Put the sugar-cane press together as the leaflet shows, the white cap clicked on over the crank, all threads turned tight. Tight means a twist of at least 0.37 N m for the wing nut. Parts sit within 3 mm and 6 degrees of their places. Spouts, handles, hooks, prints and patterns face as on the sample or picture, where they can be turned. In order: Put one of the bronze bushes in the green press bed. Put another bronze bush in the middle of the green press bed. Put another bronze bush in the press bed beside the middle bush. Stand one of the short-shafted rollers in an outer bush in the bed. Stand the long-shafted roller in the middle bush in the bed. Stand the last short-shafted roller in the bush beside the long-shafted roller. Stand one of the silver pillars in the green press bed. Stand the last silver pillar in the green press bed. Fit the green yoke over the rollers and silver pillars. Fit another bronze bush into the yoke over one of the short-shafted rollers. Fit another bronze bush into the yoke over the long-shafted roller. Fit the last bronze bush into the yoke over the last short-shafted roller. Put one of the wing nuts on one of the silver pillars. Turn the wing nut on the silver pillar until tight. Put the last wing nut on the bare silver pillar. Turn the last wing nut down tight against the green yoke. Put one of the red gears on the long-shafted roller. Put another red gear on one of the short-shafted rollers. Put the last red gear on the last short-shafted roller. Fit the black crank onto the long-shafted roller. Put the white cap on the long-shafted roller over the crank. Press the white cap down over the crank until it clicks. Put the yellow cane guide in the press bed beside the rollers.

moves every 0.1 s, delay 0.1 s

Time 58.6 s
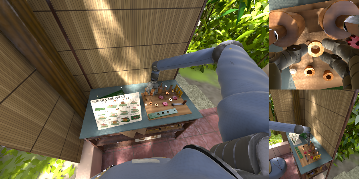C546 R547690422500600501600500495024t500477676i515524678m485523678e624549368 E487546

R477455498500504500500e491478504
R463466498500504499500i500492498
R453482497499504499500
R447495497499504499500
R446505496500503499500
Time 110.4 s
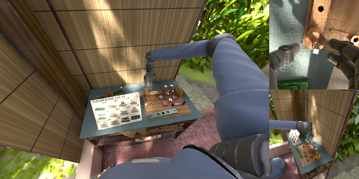C546 R535677434500600500532500405056t500460677i515538678m485539678e613545373 E487546

R500498499500501500500
hold
hold
hold
R499503498
R500508498
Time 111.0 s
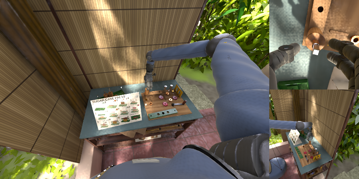C546 R536677434500600500531500405056t500460677i515538678m485539678e614545373 E487546

R500514498501501499500e494508503
R500518498501502499500
R500519498
R500517498
R499511499
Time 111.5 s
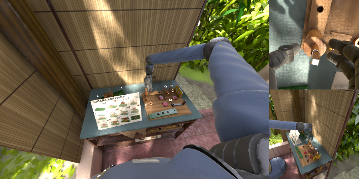C546 R536687434501600500529500404056t500460677i515538678m485539678e612550374 E487546

R499506499
hold
hold
Rt500504500i500496500m500496500
Rt500505500i500495500m500495500
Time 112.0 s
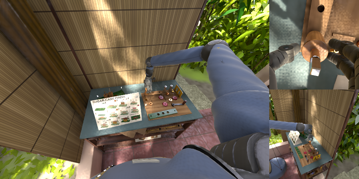C546 R536691434501600500529500404056t500460677i515538678m485539678e611553374 E487546

Rt500505500i500495500m500495500
Rt500505500i500495500m500495500
Rt500505500i500495500m500495500
Rt500500499i500501500m500495500
Rt500503499i500498499m500498499
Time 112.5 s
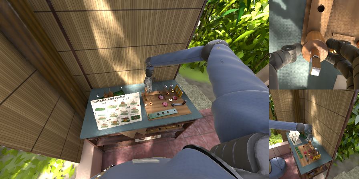C546 R536691434501600500529500404045t500465677i515533678m485532678e611553374 E487546

Rt500509497i500493498m500495498
Rt500516496i500489497m500491497
Rt500516495i500489497m500489497
Rt500515496
Ri500489498
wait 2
R499494498
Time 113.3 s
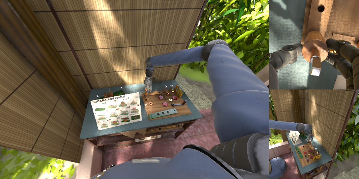C546 R536691433501600500529500404041t500468676i515532678m485531678e611553374 E487546

R499490498
R499484499
R499480499
R496477499500498500500
R492477498500495500500
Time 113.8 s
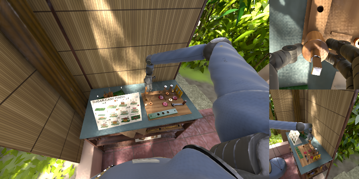C546 R536685433500600500529500404041t500468676i515532678m485531678e613550373 E487546

R481478497500494500500e487489505
R469479496500493500500e480490508
R457479495500493500500e471491511
R451479493500493500500e466492512
R448479493500492500500e463491512
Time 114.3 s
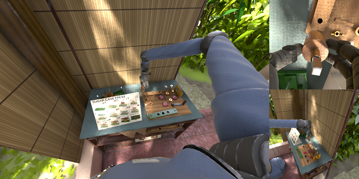C546 R521674432500600500541500409041t500468676i515532678m485531678e605543376 E487546

R447479493500491500500
R447480493500491500500
R447480493500491500500
R447480493500492500500
R447480493500492500500e455492507
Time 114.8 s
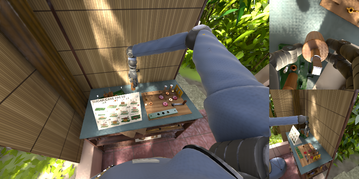C546 R493664429500600500555500417041t500468676i515532678m485531678e585538382 E487546

R447480493500493500500e455490505
R447480493501494500500
R447481492501494500500
R447483493500494500500
R447492493500493500500
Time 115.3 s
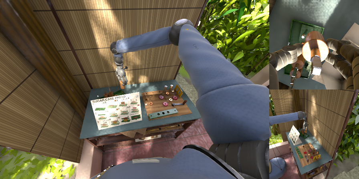C546 R465655426501600501565500424041t500468676i515532678m485531678e561532384 E487546

R449504493501491500500i500488496
R460522495501491500500
R474537496500492500500e467523499
R488542497500493500500
R496537499501495501500
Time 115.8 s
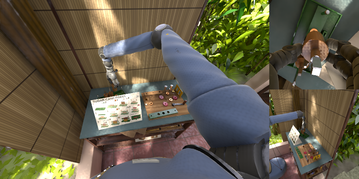C546 R444665424501600500576499435041t500468676i515532678m485531678e539537384 E487546

R500527499501497501500
R501518499501498500500
R500510498
R499507498501499500500
R499504498
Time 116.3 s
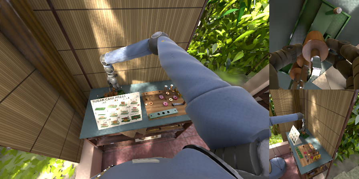C546 R444678423501600501579500439041t500468676i515532678m485531678e535546384 E487546

R499502498
R500500499
hold
hold
R499498498
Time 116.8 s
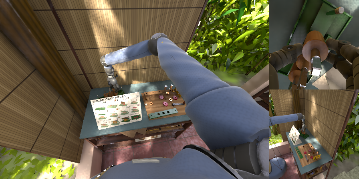C546 R444680423501600502580500439041t500468676i515532678m485531678e535547384 E487546

R499498498500499500500
hold
R500497499500500500500
hold
hold
hold
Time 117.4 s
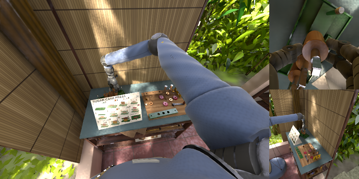C546 R444680423500600501580501440041t500468676i515532678m485531678e535547384 E487546

R499501498499501500500
R500504497
R500505498
R500503499
R499503499
R499504498
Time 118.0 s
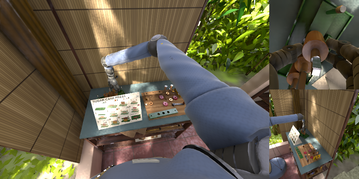C546 R444683423500600500579500439041t500468676i515532678m485531678e535549384 E487546

R499507498
R500509499
R500508499
R499504498
R499500498
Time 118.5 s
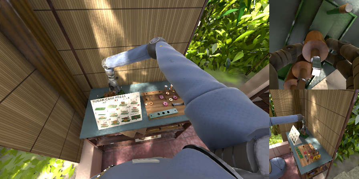C546 R444688423500600500579500439041t500468676i515532678m485531678e534553384 E487546

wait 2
R499500498t500507498i500494499m500495499
Rt500501500i500499500m500499500
Rt500499500i500501500m500502500
R500500499t500498500i500503500m500503500
Rt500497500i500504500m500504500
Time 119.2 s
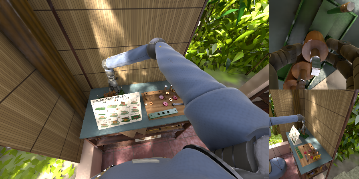C546 R444688423500600500579500439044t500466676i515533678m485532678e534553384 E487546

Rt500496500i500504500m500504500
Ri500502500
Rt500497500i500501500m500502500
Ri500501500m500502500
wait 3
R499494498
R499489498
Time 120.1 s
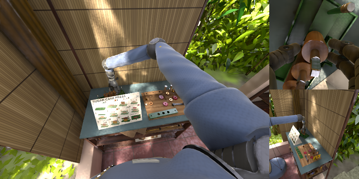C546 R444688423500600500579500439055t500461676i515538678m485538678e534553384 E487546

R499480499
R499473499
R499467499
R501465499t500504500i500496500m500496500
R509467500t500511500i500489500m500489500
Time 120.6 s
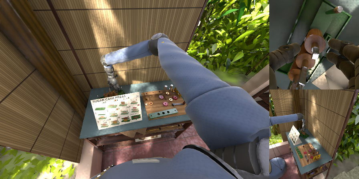C546 R444677423500600501579500439055t500461676i515538678m485538678e536546384 E487546

R520470502t500507499i500495500m500495500e517481501
R535478504t500502500e530484502
R547485507t500501500i500499500m500499500e538489502
R553495508t500512497i500490498m500490498e543496501
R554500508t500502500i500497500m500497500e543500500
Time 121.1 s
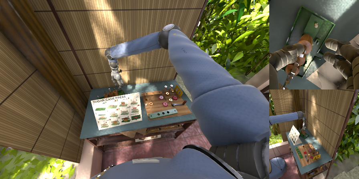C546 R458665426500600501579500439041t500468676i515531678m485532678e551537385 E487546

R554503508t500504499i500496499m500496499e544500498
R554504508t500512497i500490498m500490498
R554505507t500502500i500499500m500499500
R554505507t500495502i500503501m500503501
R554506507499499500500i500506502m500506502
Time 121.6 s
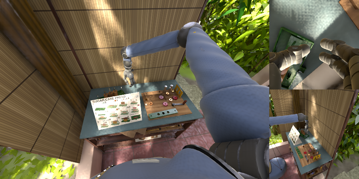C546 R491667431500600501579500439020t500479674i515522676m485522676e581536383 E487546

R554506508e537501492
R555505508
R554504508
R554505507
R554505507
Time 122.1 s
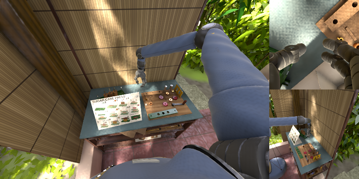C546 R521671436500600500580500440032t500472676i515526678m485527678e602536377 E487546

R554505508e530503489
R554505508e527502489
R553505508501499499500
R554505507
R554505507
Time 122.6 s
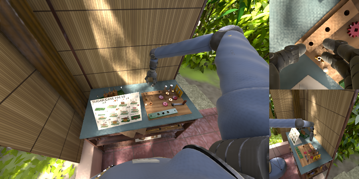C546 R550675441500600500580500441032t500472676i515526678m485527678e619537370 E487546

R554505507e529517486
R554505507
R552506507500500500500
R545506506
R538506505
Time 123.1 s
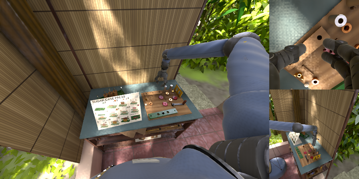C546 R577678445500600500581500441032t500472676i515526678m485527678e631542363 E487546

R528505504
R519505502
R511503500
R508501500
R505500500
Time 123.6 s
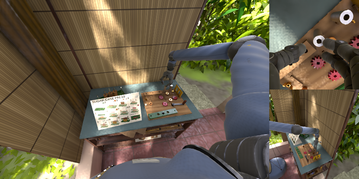C546 R591682447500600500581500441032t500472676i515526678m485527678e635544360 E487546

R503500499
R501499499
hold
hold
hold
R500502498
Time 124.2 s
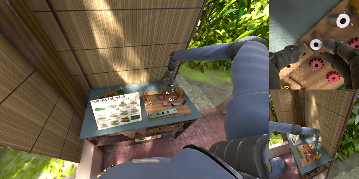C546 R593683448500600500581500441032t500472676i515526678m485527678e636545360 E487546

R501507498
R501512498
R500516498
R499517498
R499514499500500500500
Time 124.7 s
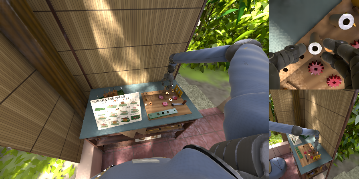C546 R594690448500600500581500441032t500472676i515526678m485527678e635548361 E487546

R499510499
R499505499
R499501498
hold
hold
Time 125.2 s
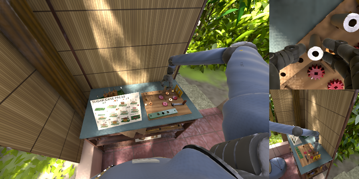C546 R594694447500600500581500441032t500472676i515526678m485527678e634551362 E487546

Rt500504500i500496500m500496500
Ri500495500m500495500
Rt500504500m500495500
Rt500504500i500495500m500495500
Rt500504500i500495500m500495500
Rt500499500i500499500m500495500
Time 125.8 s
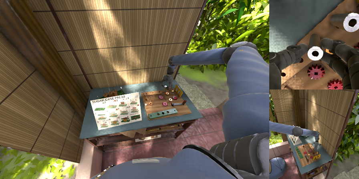C546 R594694448500600500581500441023t500477676i515522678m485521678e634551362 E487546

Ri500501500m500495500
Rt500503499i500497499m500499499
Rt500508498i500494499m500498499
Ri500495499m500499499
Rt500505499
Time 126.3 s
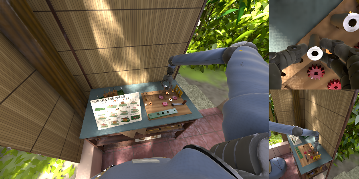C546 R594694448500600500581500441020t500477676i515520678m485518678e634551362 E487546

Rt500505498m500497498
Rt500506498i500495498m500496498
hold
Ri500494498m500496499
hold
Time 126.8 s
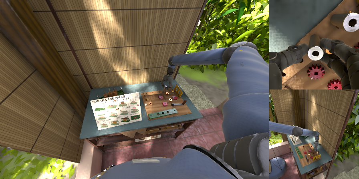C546 R594694448500600500581500441019t500478676i515520678m485518677e634551362 E487546

R499494499
R499489499
R499484499e497492502
R498481498e498491501
R492480497t500507498
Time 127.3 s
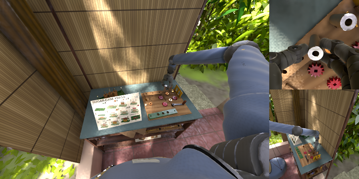C546 R593690448500600500581500441019t500478676i515520678m485518678e634548361 E487546

R485484494i500493498m500495499
R473482493t500508497m500494498
R463486488
R453486487
R448487485i500492497
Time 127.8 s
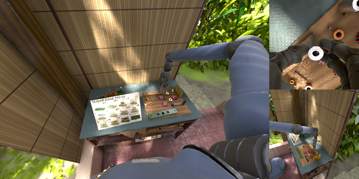C546 R577682443500600500581500441018t500479676i515520678m485518678e632544362 E487546

R446488485e477496514
R446488485
R446488484
R446489483
R446489484500500499500
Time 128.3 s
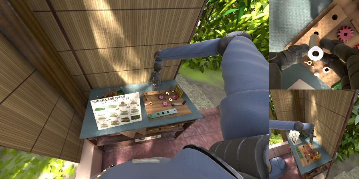C546 R552677436500600500581500441018t500478676i515520678m485518678e624541368 E487546

R446489485e469496515
R445489485e469496514
R446488485e467499514
R446489484e468501513
R446490484e464500513
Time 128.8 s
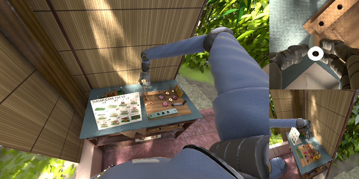C546 R523671428501600500580499441018t500478676i515520678m485518678e607539375 E487546

R447489484e463499512
R446488485e463499511
R446489484e462500510
R446489484e461500509
R446489484e459500508
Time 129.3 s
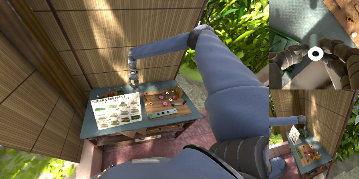C546 R494666420501600500580499441018t500478676i515520678m485518678e587537381 E487546

R446489484e457500507
R446489485e457499505
R446489485501500500500
R446489484
R446488484e449485499
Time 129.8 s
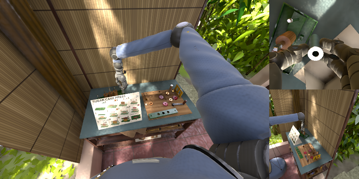C546 R465661412502600501580499441018t500478676i515520678m485518678e564535385 E487546

R446489484e447484497
R446488484e451493496
R447490484e454501495
R447489485e452501493
R447489484e452500491
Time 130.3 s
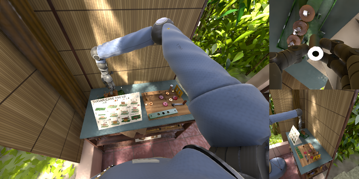C546 R436656405502600500580499441018t500478676i515520678m485518678e537531383 E487546

R448490485
R454493486
R461495488
R472498491
R481500493
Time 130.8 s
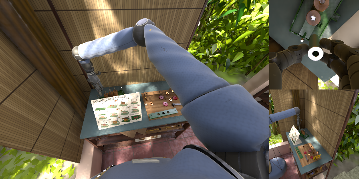C546 R412653398502600500581499441018t500478676i515520678m485518678e514531378 E487546

R487501495
R491500496
R494500497501500500500
R496500498
R497499498
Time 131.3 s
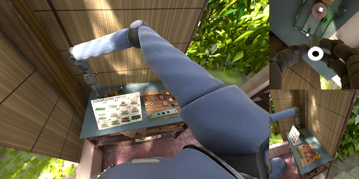C546 R407654396502600501581499441018t500478676i515520678m485518678e507532376 E487546

R498499498
hold
hold
hold
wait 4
R498500502
